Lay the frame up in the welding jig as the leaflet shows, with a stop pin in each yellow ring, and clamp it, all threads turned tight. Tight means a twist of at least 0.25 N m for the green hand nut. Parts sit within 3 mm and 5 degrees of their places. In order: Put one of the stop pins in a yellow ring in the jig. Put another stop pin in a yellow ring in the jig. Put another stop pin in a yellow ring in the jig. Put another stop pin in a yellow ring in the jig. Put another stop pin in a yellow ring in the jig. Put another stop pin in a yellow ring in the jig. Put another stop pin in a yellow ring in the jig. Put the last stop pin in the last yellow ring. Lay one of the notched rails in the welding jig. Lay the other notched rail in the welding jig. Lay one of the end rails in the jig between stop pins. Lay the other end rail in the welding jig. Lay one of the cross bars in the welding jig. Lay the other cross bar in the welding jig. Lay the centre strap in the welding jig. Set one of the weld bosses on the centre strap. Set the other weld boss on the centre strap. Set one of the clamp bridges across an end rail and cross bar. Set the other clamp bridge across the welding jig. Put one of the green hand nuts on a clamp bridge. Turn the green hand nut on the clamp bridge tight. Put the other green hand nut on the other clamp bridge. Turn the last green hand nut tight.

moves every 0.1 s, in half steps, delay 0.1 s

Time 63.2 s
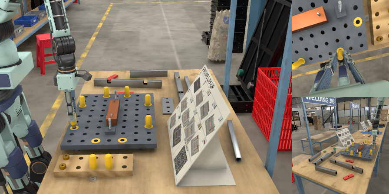C525 R425650536500600500500500400023e401502570

R500510500
R500510500
R501510498
R501510498
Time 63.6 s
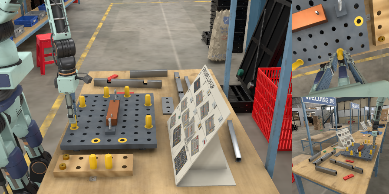C525 R425652536500600500500500400023e402503568

R501510498
R500510500
hold
R500498500
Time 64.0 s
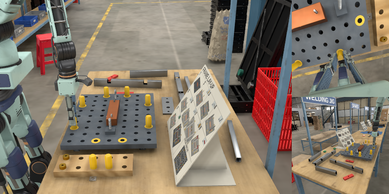C525 R425654536500600500500500400023e403505567

hold
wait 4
R500500500500500500514
R501500498
hold
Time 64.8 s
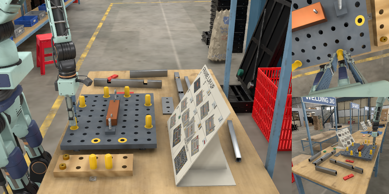C525 R425654535500600500500500400031e403505567

hold
hold
R499494502
R499484502
R501462498
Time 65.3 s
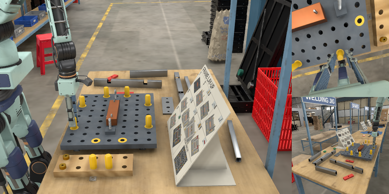C525 R425653535500600500500500400037e402504568

R502440497
R517434475
R536440445
R554462418
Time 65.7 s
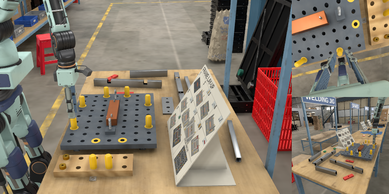C525 R427641532500600500500500400037e396499572

R561484406
R563498405
R563502405
R565500404
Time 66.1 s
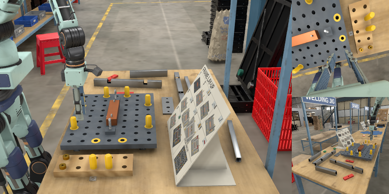C525 R441637512499600500500500400037e405508562

R563500405499500497500e539558451
R563502405
R566502402
R561512409
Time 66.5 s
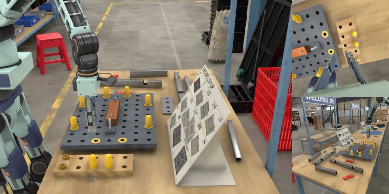C525 R454637491499600501500501400037e414522550

R555528417
R540542443
R522548472
R508538491
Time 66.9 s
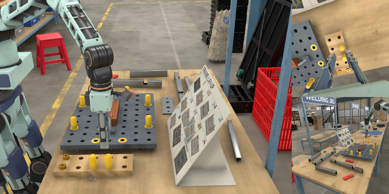C525 R465644476499600501500501400037e418538539

R502522497
R501508498
hold
R501500503
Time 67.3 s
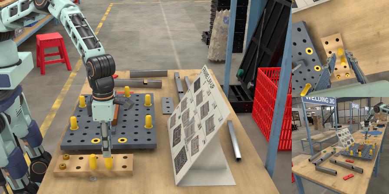C525 R465649475500600500500500400037e418540539

hold
hold
R500502500
R500510500
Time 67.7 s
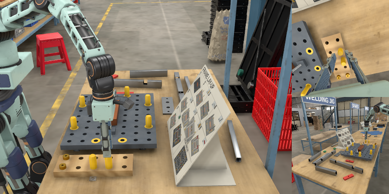C525 R465649475500600500500500400037e418539539

R499522502
R500536500
R500546500
R500536500
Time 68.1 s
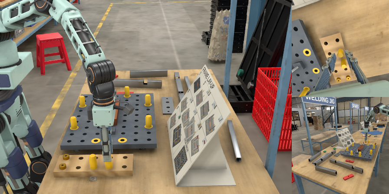C525 R465655476500600500500500400037e419542538

R500518500
hold
hold
hold
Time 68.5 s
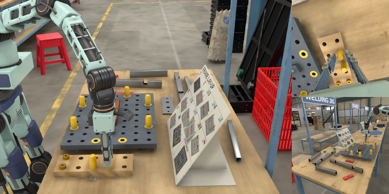C525 R465658476500600500500500400037e419545537

R500500500499498502475
hold
R500500500500500500500
hold
hold
